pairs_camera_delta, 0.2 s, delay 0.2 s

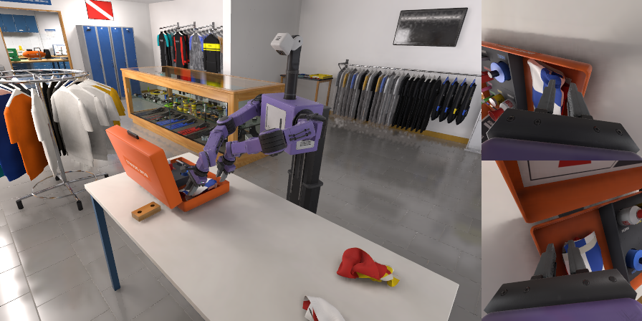R -252 147 1329, -48 74 48, -52 -68 52, 26. L -109 90 1459, -34 70 62, 58 68 -45, 26. Base. Camera 776, 2 -91 -41

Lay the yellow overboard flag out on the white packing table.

R: position x=+33 y=-49 z=-36 rotation rx=+0.0 ry=-0.1 rz=+0.1 | L: position x=+34 y=-48 z=-36 rotation rx=+0.0 ry=+0.1 rz=+0.0 | base forward=+0 left=+0 turn_left=+0.0
